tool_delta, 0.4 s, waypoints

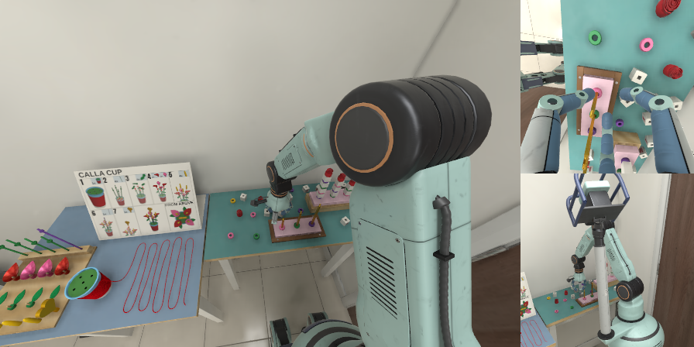R 65 621 369, 0 100 0, 24 0 97, 42, tips 0 -29 146, 25 15 147, -25 14 147. Base. Camera 1523, 0 72 69, 100 0 0

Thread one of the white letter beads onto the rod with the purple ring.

R536538533500500584501t500500500i500500500m500500500 B500500500
